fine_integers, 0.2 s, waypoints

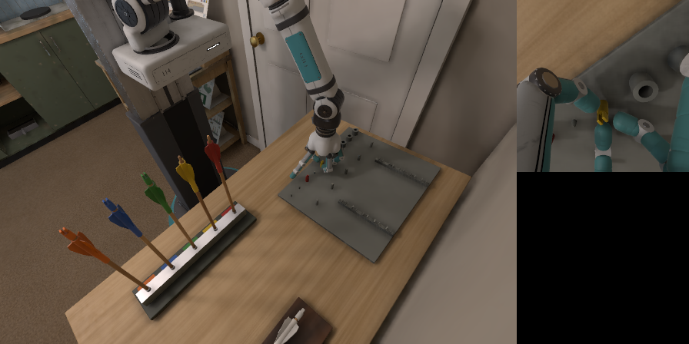R 578 178 23, 0 1 -100, 100 -2 0, 22, tips 0 -18 132, 112 -36 130, 11 15 133, -11 16 132, -113 -37 129. Base. Camera 889 -357 718, -50 41 -76, 72 68 -11
57800,17847,2253,-22415,-21914,-19,2152,0,-1848,13243,11226,-3631,12981,1072,1546,13269,-1068,1572,13240,-11264,-3685,12930,0,0,0

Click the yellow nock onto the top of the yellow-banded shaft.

57785,17845,1640,-22367,-22064,34,1202,0,-1348,13243,11287,-3645,12950,772,1146,13269,-868,1172,13240,-11276,-3680,12953,-7,-68,-4
